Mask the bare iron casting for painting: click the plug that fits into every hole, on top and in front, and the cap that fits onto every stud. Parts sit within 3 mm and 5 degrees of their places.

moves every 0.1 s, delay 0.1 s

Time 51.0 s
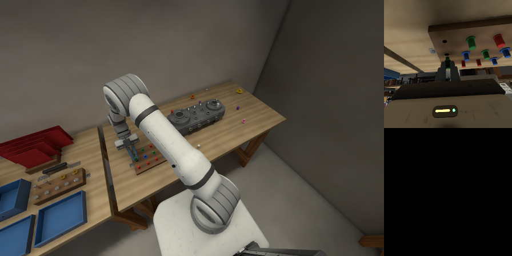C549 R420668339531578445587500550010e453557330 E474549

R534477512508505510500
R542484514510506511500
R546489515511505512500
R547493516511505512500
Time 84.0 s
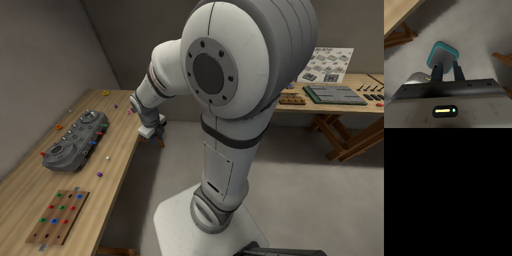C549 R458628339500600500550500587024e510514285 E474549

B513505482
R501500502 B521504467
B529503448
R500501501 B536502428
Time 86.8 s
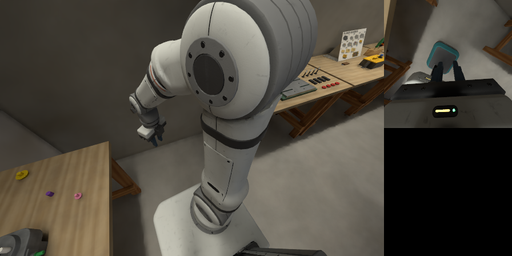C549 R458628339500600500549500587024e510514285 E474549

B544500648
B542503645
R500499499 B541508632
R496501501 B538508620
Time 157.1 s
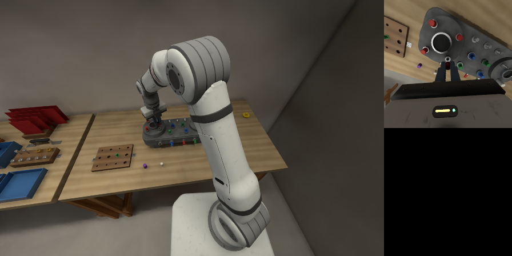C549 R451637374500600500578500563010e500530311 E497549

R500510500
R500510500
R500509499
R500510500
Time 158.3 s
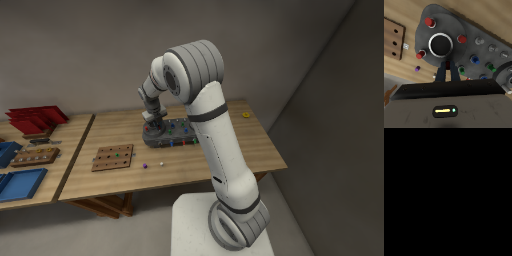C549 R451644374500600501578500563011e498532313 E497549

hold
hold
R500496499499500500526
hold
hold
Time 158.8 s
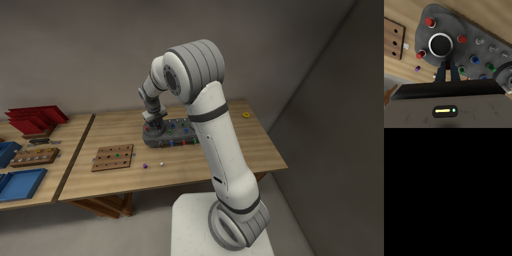C549 R451644374500600500578500563011e499532313 E497549

hold
hold
hold
R501497500
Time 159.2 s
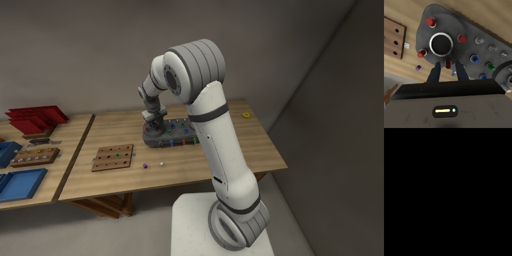C549 R451643374500600500578500563037e499532313 E497549

R500493500
R502486501
R505480502
R515478506
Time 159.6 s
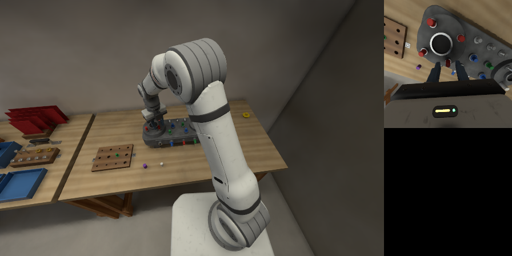C549 R451640374500600500578500563037e500531312 E497549

R527483511
R539491516
R546498519
R550503520
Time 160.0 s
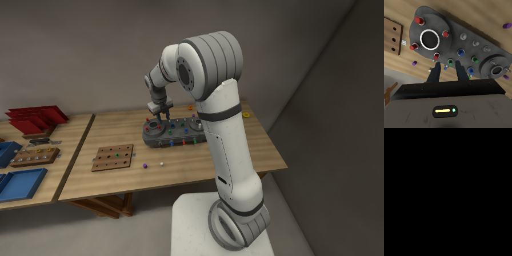C549 R462633379500600500578500563037e506528311 E497549

R551505521
R551506521
R551507521
R551509521
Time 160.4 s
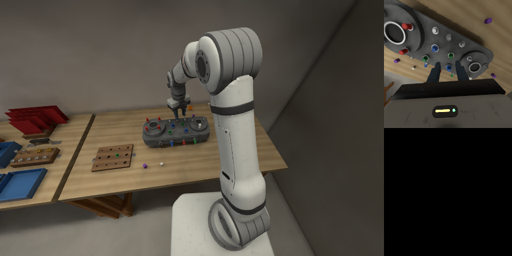C549 R483635388499600500578501563037e515528314 E497549

R551509521
R550509521
R550509521
R550510520
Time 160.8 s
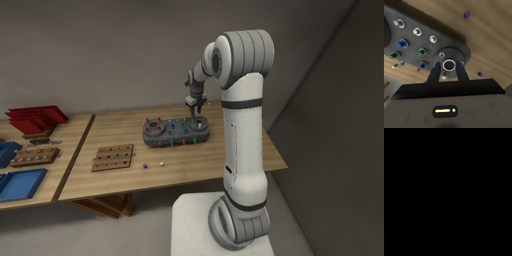C549 R505638397500600500578501563037e523530320 E497549

R550511521
R550511521
R550511521
R550511520
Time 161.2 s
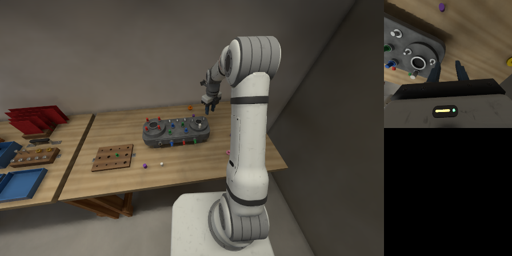C549 R527643406500600500578500563037e531534328 E497549

R550511520
R550512521
R550513521
R550513521
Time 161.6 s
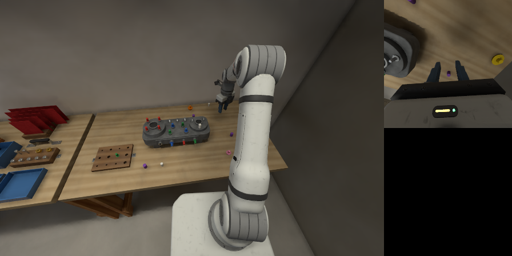C549 R548648415500600500578500563037e541541336 E497549

R550513521
R550513521
R550515520
R549516520
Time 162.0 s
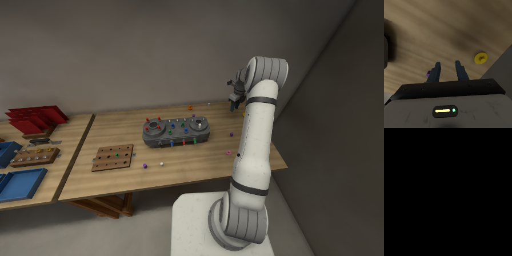C549 R570654425500600500578500563037e552552344 E497549

R548518520
R544520519
R537523515
R526521511
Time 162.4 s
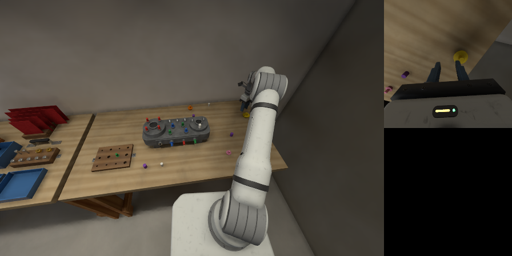C549 R590661433500600499578500563037e563568351 E497549

R514516506501500500500
R505509502
R502503500
hold
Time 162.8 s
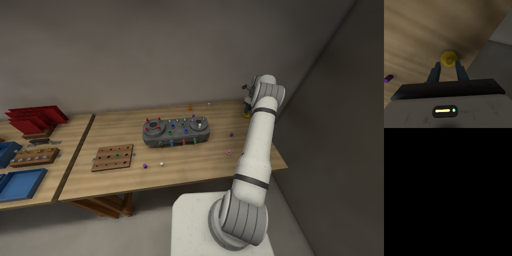C549 R597669436500600500578500563037e567577354 E497549

R500500500
hold
R500502500
R500505500
R501510501
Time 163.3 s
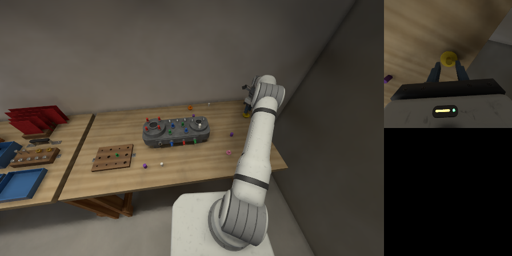C549 R598669436500600500578500563037e567578355 E497549

R501515501
R501516500
R501513500
R501508500
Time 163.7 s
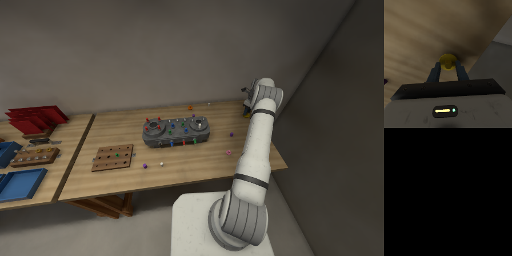C549 R598675437500600500578500563037e568581356 E497549

hold
R500500500
hold
hold
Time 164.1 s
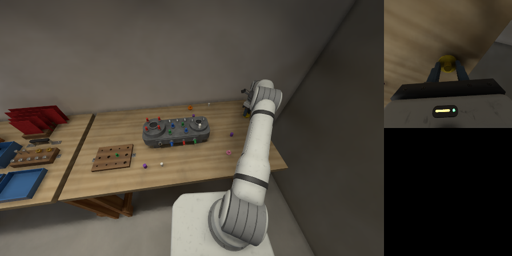C549 R598677437500600500578500563037e568582356 E497549

R500500500500500500463
hold
hold
hold
hold
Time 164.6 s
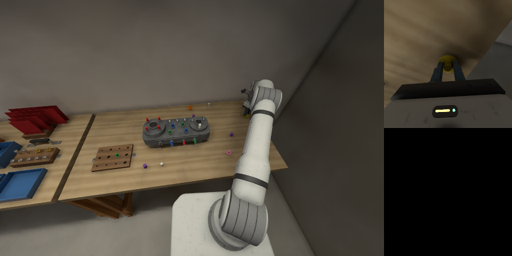C549 R598677437500600500578500563021e568582356 E497549

hold
R499497499
R497492498
R490485496
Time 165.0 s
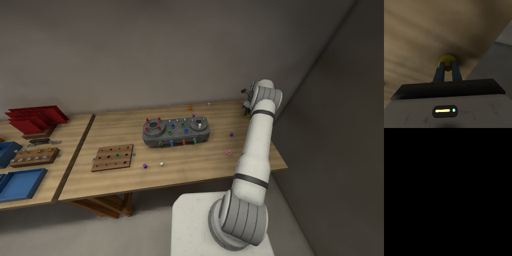C549 R598677437500600500578500563016e568582356 E497549

R479478493
R467474489
R458474485
R453476483
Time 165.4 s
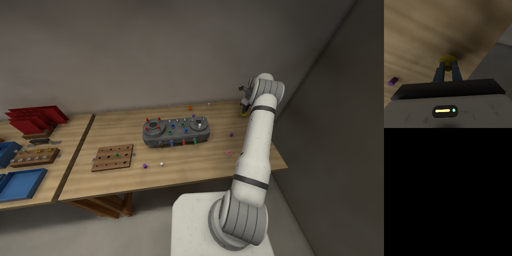C549 R590668434500600500578499563016e563571353 E497549

R451478483
R450479483
R450480483
R450481483
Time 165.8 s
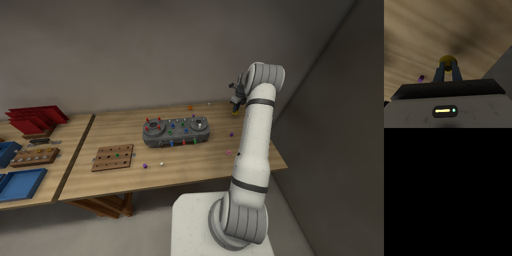C549 R569659427500600501578499563016e552555346 E497549

R450482483
R450483483
R450483482
R450483482
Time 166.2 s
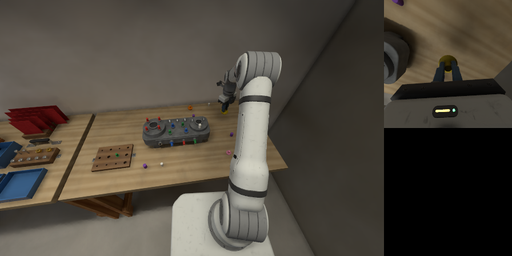C549 R548651419500600500578499563016e541544339 E497549

R450484483
R449485483
R449485483
R449485482
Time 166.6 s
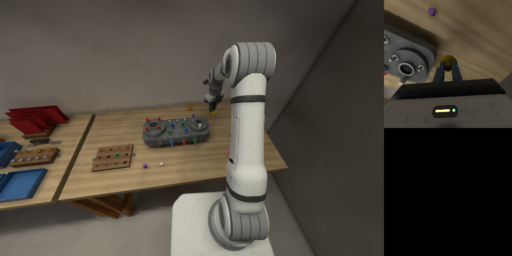C549 R526645411500600500578500563016e531537332 E497549

R449485482
R449486482
R449486483
R449487483
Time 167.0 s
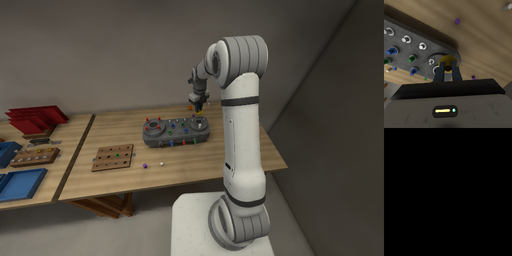C549 R504638404500600500578500563016e522533325 E497549

R449488483
R449489482
R448490482
R448490483500500500500
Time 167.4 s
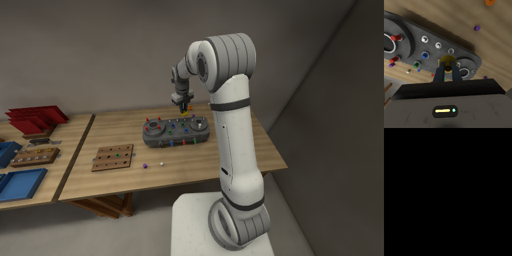C549 R482633396500600500578500563016e513531319 E497549

R448492483
R448495482
R448498482
R453505484
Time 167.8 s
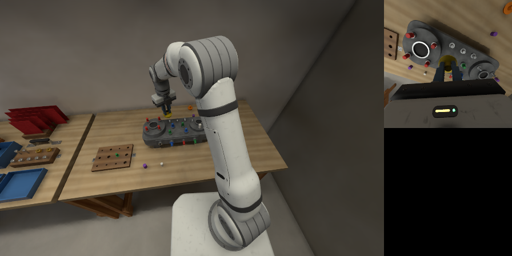C549 R460630388500600500578500563016e504532316 E497549

R460512487
R472515491
R485513495
R495508498
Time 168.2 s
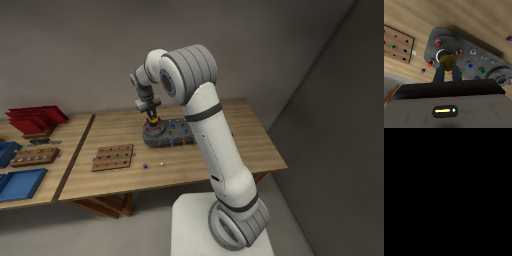C549 R443634382500600500578500563016e495536316 E497549

R499503499
hold
hold
hold
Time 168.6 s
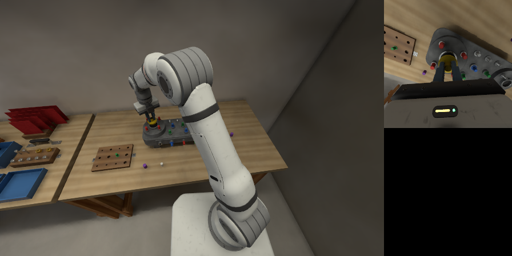C549 R441636381500600500578500563017e494536317 E497549

R501504499
R501508499
R501510499
R500510499
R500509499
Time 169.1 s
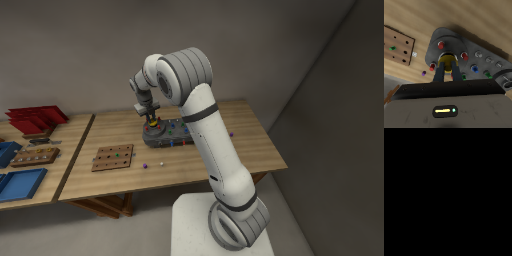C549 R441639381500600500578500563017e494537317 E497549

R500509500
R500510500
R500511500
R500511499
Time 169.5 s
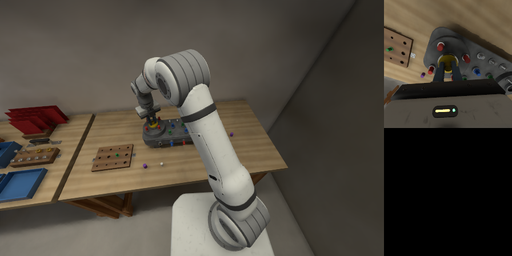C549 R441643381500600500578500563017e493538318 E497549

R500514499
hold
R501512499
R501505499
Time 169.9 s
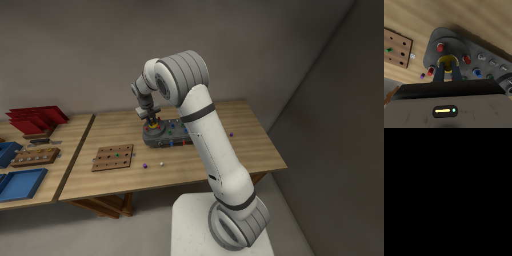C549 R441644382499600501578500563017e492539319 E497549

R501497499
R501495499
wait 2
R501495499499500499520
hold
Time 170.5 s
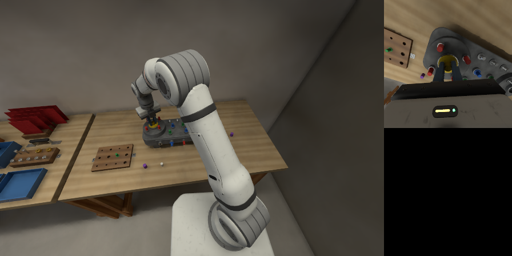C549 R441644381499600500578500563017e493538318 E497549

R501495499500500500500
hold
hold
hold
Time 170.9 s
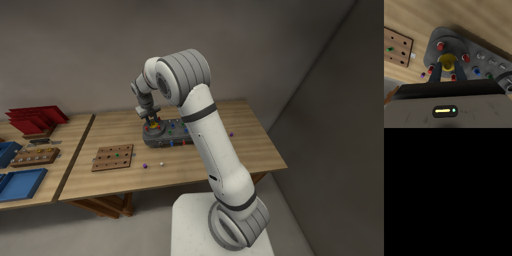C549 R441642381499600501578500563035e493538318 E497549

R500499500
R500494499
R499487498
R499479494
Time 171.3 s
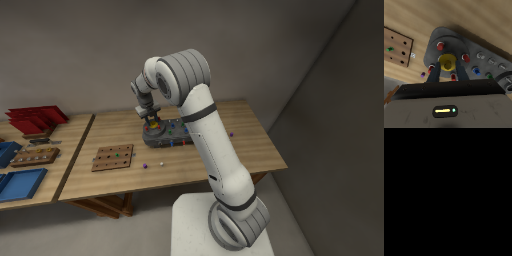C549 R441642381500600500578500563037e493538318 E497549

R497479485
R495486474
R493501465
R492514459
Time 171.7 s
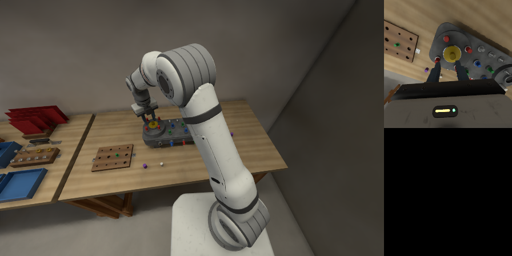C549 R440634375500600500578500563037e495533312 E497549

R492524458
R492529459
R492532461
R492533462
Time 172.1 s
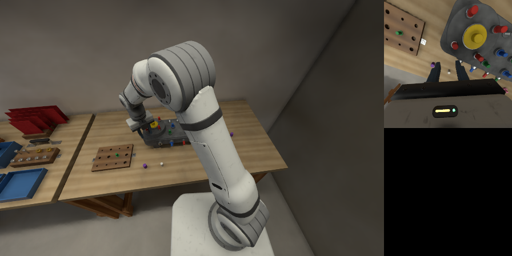C549 R437643357500600500578500563037e493531306 E497549

R493534462
R494535463
R494535468
R495534474
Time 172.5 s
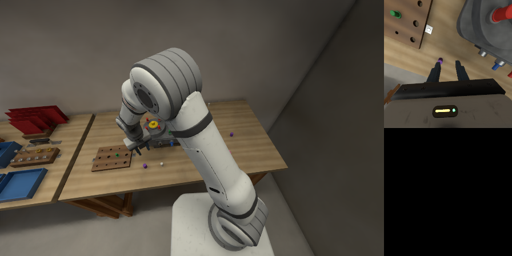C549 R434658341500600500578500562037e487533302 E497549

R497528482
R498519490
R499510496
R500504498
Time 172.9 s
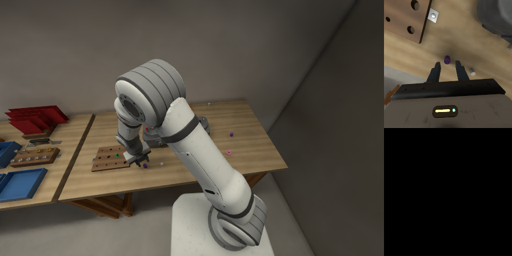C549 R432670333500600500578500562037e480537302 E497549

hold
R500500500
hold
R500501500500500500492
R500504500
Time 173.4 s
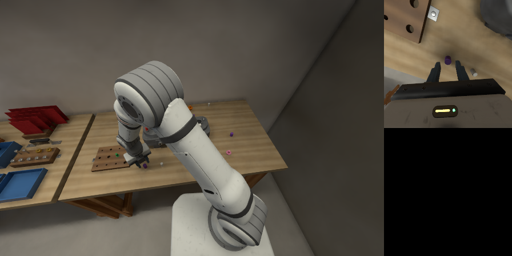C549 R432671333500600500578500562037e479538302 E497549

R500509500
R499512501
R499512501
R500510500
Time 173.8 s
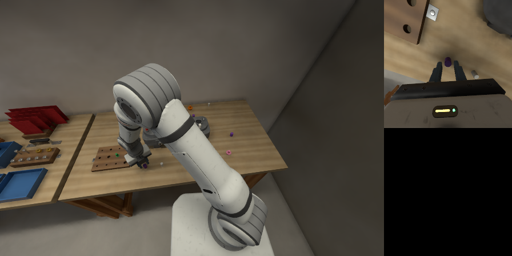C549 R432674333500600500578500562029e478540304 E497549

R500507500
hold
hold
hold
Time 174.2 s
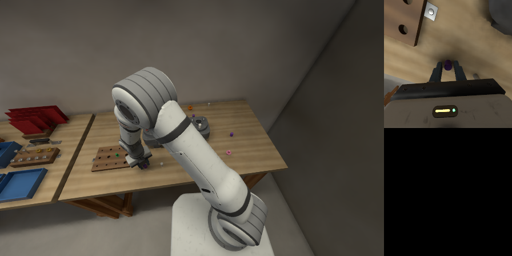C549 R432678333500600500578500562029e476542305 E497549

R500499500500500500497
R500500500500500499496
hold
R500500499500500500500
R500499500500500500497
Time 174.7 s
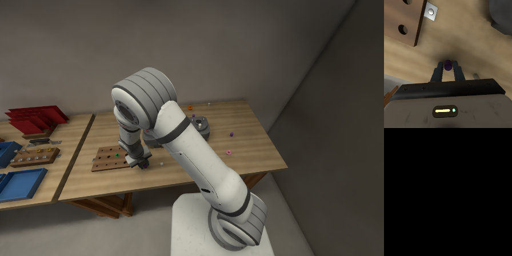C549 R432678333501600500578500562025e476542305 E497549

R501499500
R500500500500500500497
hold
R500500500500500500497
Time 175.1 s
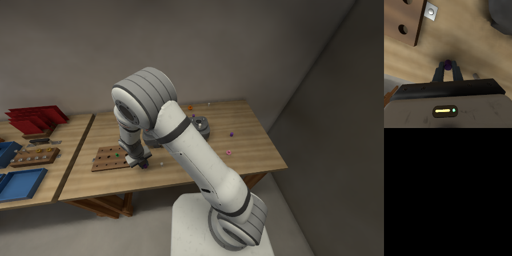C549 R432677333500600500578500563019e476542305 E497549

hold
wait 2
R500497500
R501492500
R502481502
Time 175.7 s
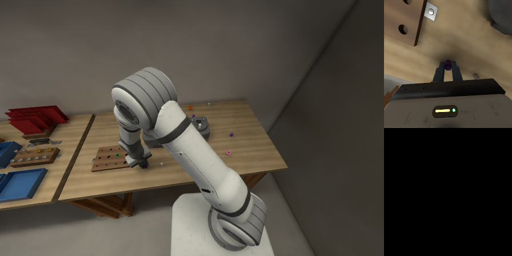C549 R432677333500600500578500562017e476541305 E497549

R503468506
R505459512
R508455518
R511455525
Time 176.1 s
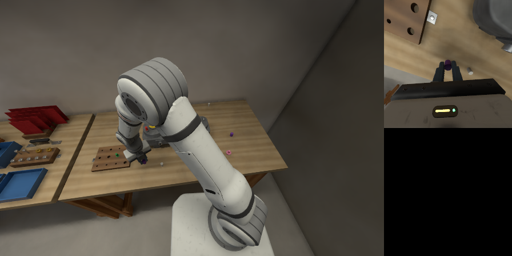C549 R433665335500600500578500563017e483535302 E497549

R514458530
R516462533
R517465536
R518468539500500500500
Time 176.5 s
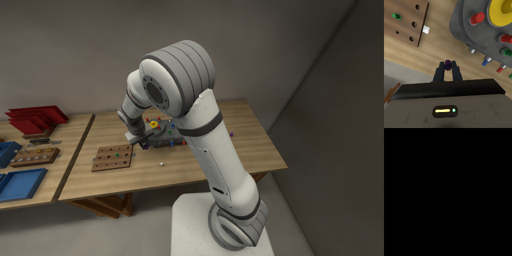C549 R439647348500600500578500563017e494529301 E497549

R520472542
R520476544
R521479545
R522484546
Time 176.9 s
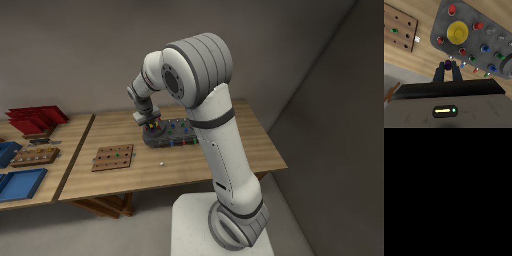C549 R447634365500600500578500563017e500528306 E497549

R522491547
R521501545
R520513542
R517523534
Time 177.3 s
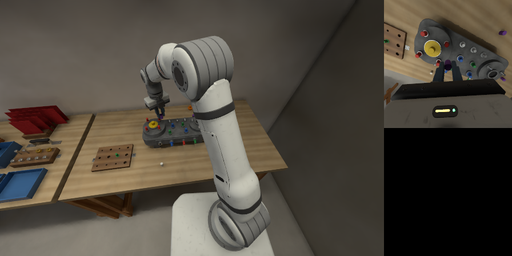C549 R456630385500600500578500563017e503532315 E497549

R512531525
R506529514
R503521506
R501511501
